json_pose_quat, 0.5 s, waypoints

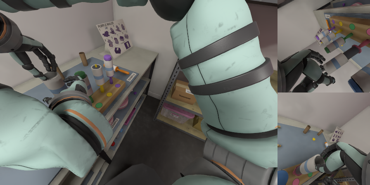R 490 66 1123, 3 -1 -100, 94 -35 3, 27, tips 13 20 105, 18 59 105, 4 59 105. L 425 44 1099, 67 68 -31, -71 70 0, 55, tips 13 -5 105, 18 -74 106, 3 -73 105. Base. Head -29 37. Camera 169 -42 1306, 56 -39 -73, -48 -87 10
{"right": {"position": [0.490, 0.066, 1.123], "rotation": [0.012, 0.821, 0.571, 0.007], "gripper": 0.027, "thumb": [0.013, 0.020, 0.105], "index": [0.018, 0.059, 0.105], "middle": [0.004, 0.059, 0.105]}, "left": {"position": [0.425, 0.044, 1.099], "rotation": [0.544, -0.311, 0.746, 0.226], "gripper": 0.055, "thumb": [0.013, -0.005, 0.105], "index": [0.018, -0.074, 0.106], "middle": [0.003, -0.073, 0.105]}, "base": [0.000, 0.000, 0.000], "head": [-0.515, 0.646]}

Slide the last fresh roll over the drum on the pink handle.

{"right": {"position": [0.491, 0.066, 1.066], "rotation": [0.008, 0.823, 0.568, 0.006], "thumb": [0.013, 0.020, 0.104], "index": [0.018, 0.059, 0.106]}, "left": {"position": [0.421, 0.048, 1.098], "rotation": [0.548, -0.312, 0.742, 0.227], "index": [0.018, -0.073, 0.106], "middle": [0.003, -0.074, 0.105]}, "base": [0.000, 0.000, -0.001], "head": [-0.504, 0.647]}
